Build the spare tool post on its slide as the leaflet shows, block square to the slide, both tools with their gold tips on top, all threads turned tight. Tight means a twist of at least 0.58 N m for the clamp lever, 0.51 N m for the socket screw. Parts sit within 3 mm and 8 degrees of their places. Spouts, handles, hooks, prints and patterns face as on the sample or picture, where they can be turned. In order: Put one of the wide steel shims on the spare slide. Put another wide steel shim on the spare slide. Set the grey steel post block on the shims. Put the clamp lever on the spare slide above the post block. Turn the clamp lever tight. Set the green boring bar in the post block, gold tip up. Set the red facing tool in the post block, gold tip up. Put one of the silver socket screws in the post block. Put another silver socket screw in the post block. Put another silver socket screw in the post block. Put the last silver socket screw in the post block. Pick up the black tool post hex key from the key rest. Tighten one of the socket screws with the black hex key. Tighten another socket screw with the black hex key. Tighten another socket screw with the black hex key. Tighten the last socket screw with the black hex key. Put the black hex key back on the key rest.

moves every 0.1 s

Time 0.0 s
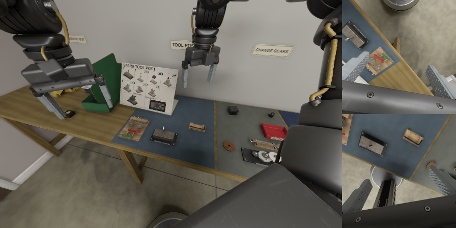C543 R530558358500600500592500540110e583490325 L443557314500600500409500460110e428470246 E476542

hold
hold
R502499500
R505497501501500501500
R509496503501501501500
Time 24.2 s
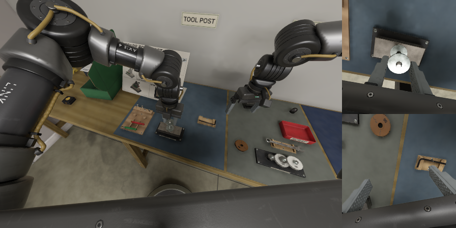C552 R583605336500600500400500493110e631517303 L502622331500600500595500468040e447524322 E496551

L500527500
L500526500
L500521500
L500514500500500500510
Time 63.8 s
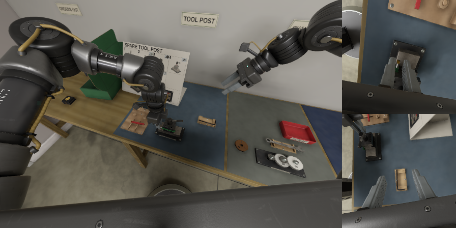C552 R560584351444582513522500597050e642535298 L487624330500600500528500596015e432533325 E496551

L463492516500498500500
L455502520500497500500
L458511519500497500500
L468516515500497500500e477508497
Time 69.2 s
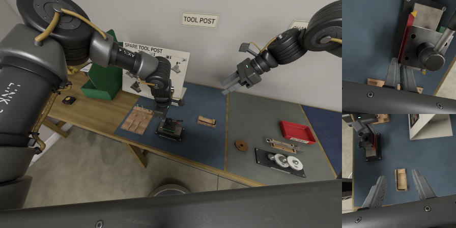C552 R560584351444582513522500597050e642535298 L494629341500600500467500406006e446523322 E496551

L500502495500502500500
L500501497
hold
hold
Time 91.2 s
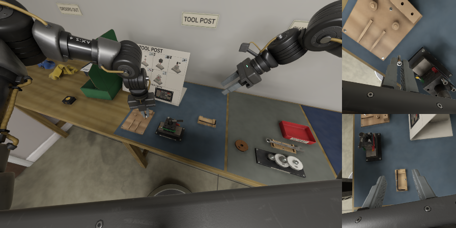C552 R560584351444582513522500597050e642535298 L473617338500600501599500513008e420522320 E496551

L542483453499515500500
L547487460499514500500
L548492471499511500500e545490500
L544497482499509500500
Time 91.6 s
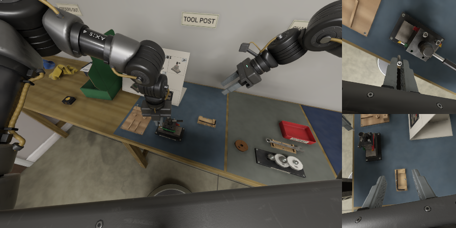C552 R560584351444582513522500597050e642535298 L492612323500600500600500494008e434517320 E496551

L538501494500506500500
L529505503500504500500
L519505507500503499500
L511504506
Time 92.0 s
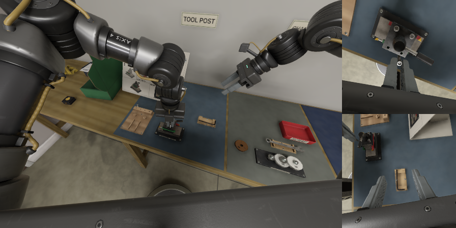C552 R560584351444582513522500597050e642535298 L503614323500600500599500488008e446518320 E496551

L504502504
L501501501
hold
hold
L500502499
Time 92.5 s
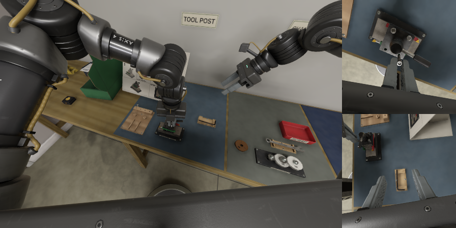C552 R560584351444582513522500597050e642535298 L504614324500600500599500488008e447519320 E496551

L500505499500500499500
L500507499
L499506500500500499500
L499504500
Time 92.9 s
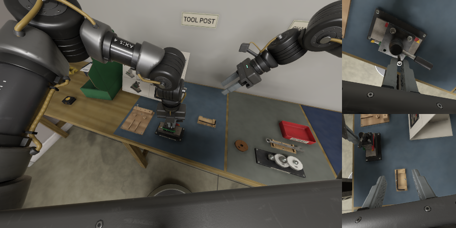C552 R560584351444582513522500597050e642535298 L504617324501600500599499488008e447521321 E496551

hold
hold
hold
L500504500
L500508500
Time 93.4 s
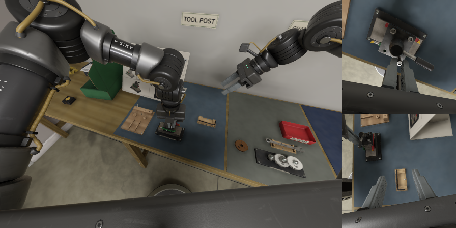C552 R560584351444582513522500597050e642535298 L504617324501600500599499488008e447521321 E496551

L500510500
L500508500500500500510
L500504500500500500506
hold
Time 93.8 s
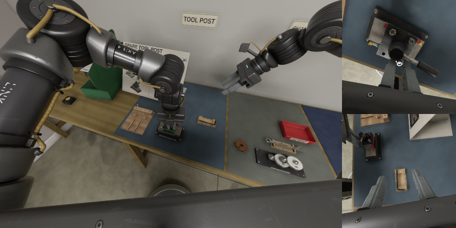C552 R560584351444582513522500597050e642535298 L504621324501600500599499488019e447524322 E496551

hold
hold
hold
L500494500
L499487500500499500505
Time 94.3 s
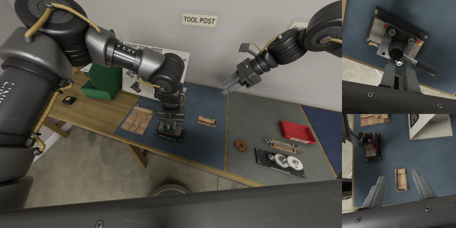C552 R560584351444582513522500597050e642535298 L504619324501600500599499488014e447523321 E496551

L497474502500492500500
L493464505500484500500
L483461514500475500500
L474465523499467500500e474480492
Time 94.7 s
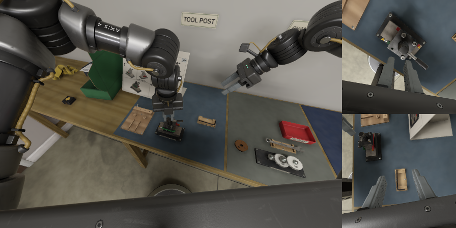C552 R560584351444582513522500597050e642535298 L499605328502600500599498516019e442516319 E496551

L465477532499460500500
L459491537499456501500
L458503538499454501500e474504500
L460510536499454501500e479505500
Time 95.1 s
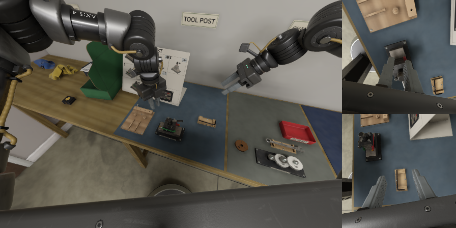C552 R560584351444582513522500597050e642535297 L483602343501600499570500572019e430514318 E496551

L462514535500454501500e481512503
L463517534500454501500e481520506
L463521533500455501500e484524507
L464523533500456501500e486524506
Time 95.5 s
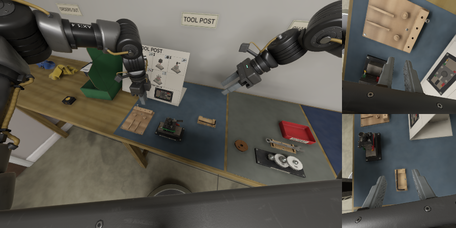C552 R560584351444582513522500597050e642535298 L467610357501600499511501599019e422521320 E496551

L466524531501461501500
L470523528501467501500
L475522523501473500500
L478520520500478500500
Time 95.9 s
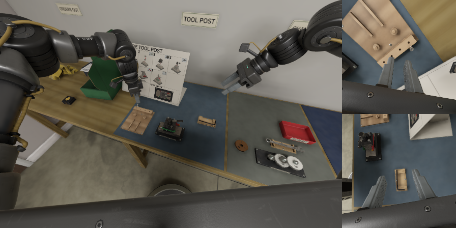C552 R560584351444582513522500597050e642535298 L455619368500600500465500594019e418531322 E496551

L482518516500484500500
L487516512501489500500
L493512507501493500500
L496509503500496501500
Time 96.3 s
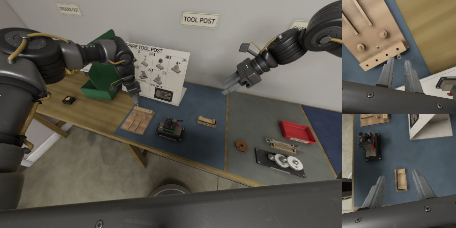C552 R560584351444582513522500597050e642535298 L450625373500600500452500587019e418537323 E496551

L499504501
hold
hold
hold
L500510500
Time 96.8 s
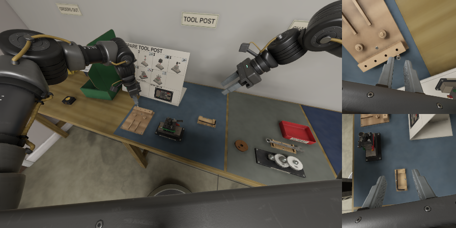C552 R560584351444582513522500597050e642535298 L450626373500600500451500587019e419538324 E496551

L500519500
L500522499
L500518500
L500511500
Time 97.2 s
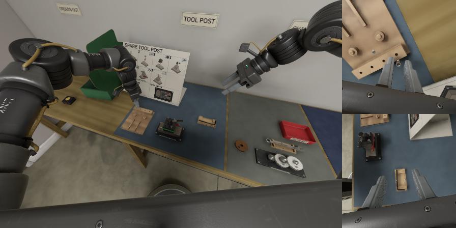C552 R560584351444582513522500597050e642535297 L450634373500600500451500587019e419543325 E496551

hold
hold
L500500499500500500480
hold
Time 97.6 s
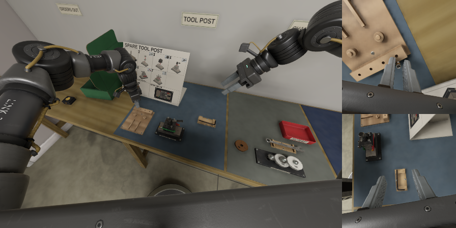C552 R560584351444582513522500597050e642535298 L450635373500600500451500587009e419544325 E496551

L500500500
hold
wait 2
L500493500
L500487500
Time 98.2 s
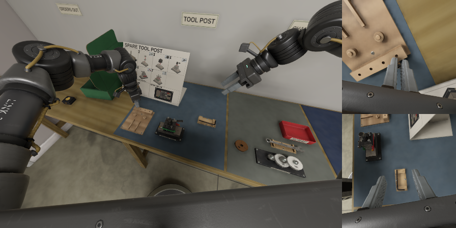C552 R560584351444582513522500597050e642535298 L450634373500600500451500587008e419544325 E496551

L500483500
L502482498
L509479490500502500500e497481496
L518477481500504500500
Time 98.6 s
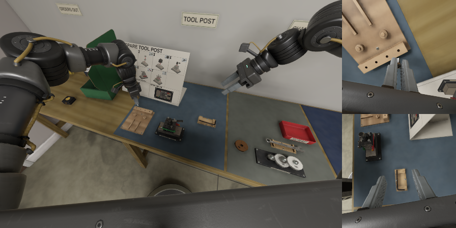C552 R560584351444582513522500597050e642535297 L452627371500600500452500588008e419538324 E496551

L530477469500507500500e502474495
L540478459500510500500e506473495
L545480453499511500500e511477496
L546483453499510500500e516484498
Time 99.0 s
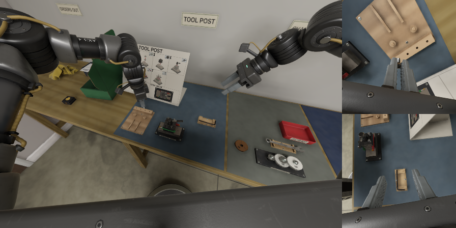C552 R560584351444582513522500597050e642535298 L467618356499600501463499593008e420528322 E496551

L547486453499508500500e522483498
L545488455e528480497
L541491459e528485498
L536495463e525492499
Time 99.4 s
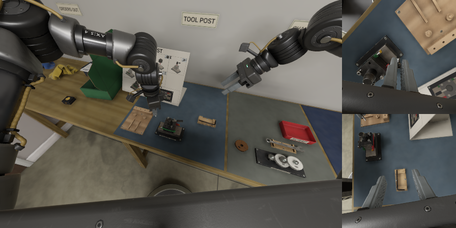C552 R560584351444582513522500597050e642535298 L485612338499600501470499595008e431520321 E496551

L529500470499501499500
L522502478
L514505486
L508506492
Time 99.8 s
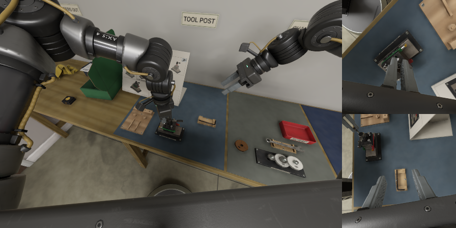C552 R560584351444582513522500597050e642535298 L495613328500600500471500596008e438520321 E496551

hold
hold
hold
hold
L499503500499500500500
